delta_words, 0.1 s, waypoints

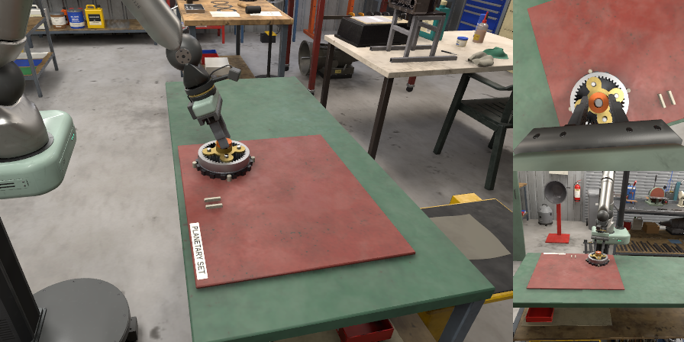R -63 442 834, 38 93 0, 0 0 -100, 37. Camera 525, 2 54 84, 100 -4 0

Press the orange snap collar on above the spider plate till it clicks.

R down 11 tipaway 0 close 37
